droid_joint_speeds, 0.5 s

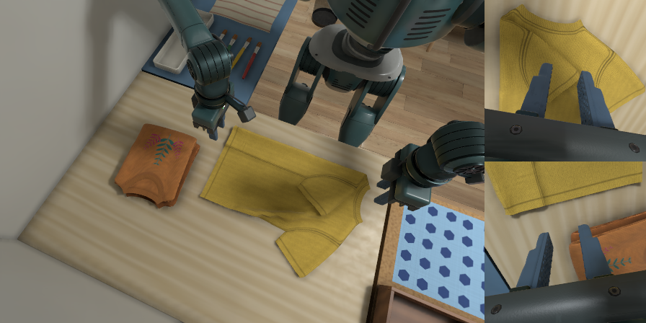R joints 103 63 -107 115 -90 80 -39, 420 -277 153, 5 0 -100, 100 0 5, 29. L joints 109 35 -113 111 -82 73 -18, 426 128 164, 5 1 -100, 100 1 5, 29. Torso joints 398. Base. Camera 678 -109 684, -35 -13 -93, -39 92 1

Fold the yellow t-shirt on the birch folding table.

[-0.04, -0.19, 0.05, -0.42, 0.12, 0.05, -0.24, 0.73, -0.06, -0.09, 0.07, -0.47, 0.15, 0.13, -0.38, 0.74, 0.000, 0.000, 0.000, 0.000]
